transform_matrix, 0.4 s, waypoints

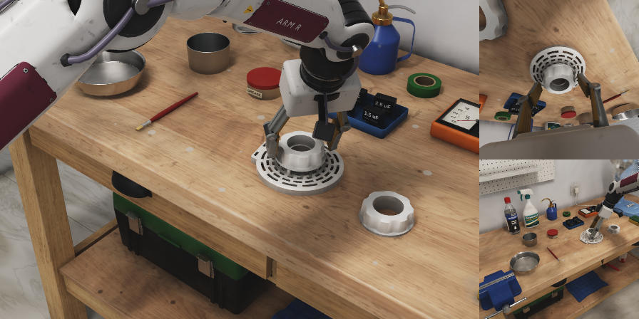R 738 -34 54, 25 31 -92, -78 63 0, 86. Camera -15 -525 685, 62 51 -60, 63 -78 0
matrix: -0.579 -0.776 0.251 0.738 -0.712 0.630 0.309 -0.034 -0.398 0.000 -0.918 0.054; gripper: 0.086

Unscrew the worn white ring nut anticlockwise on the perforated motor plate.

matrix: -0.869 -0.322 0.376 0.737 -0.295 0.947 0.129 -0.032 -0.398 0.001 -0.917 0.054
